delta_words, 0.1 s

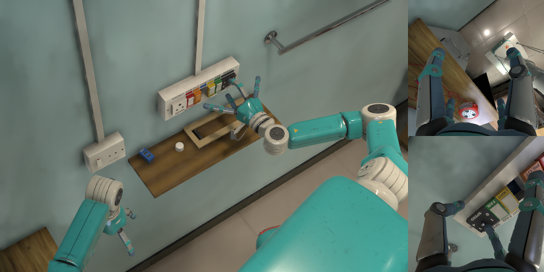R 140 1250 1063, -58 -3 82, 2 -100 -2, 53, tips 0 -35 123, 96 0 108, 0 32 123, -96 0 108. L -170 1320 625, 0 100 0, 68 0 73, 126, tips 0 73 123, 73 0 123, 0 -73 123, -73 0 123. Base. Camera 1431, 4 81 58, 100 -5 0

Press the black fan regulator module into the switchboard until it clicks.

R right 4 near 7 tipnear 2 tipright 2 open 9t500500500i500500500m500509505r500500500 L left 2 down 1 away 2 tipaway 0 B500500500
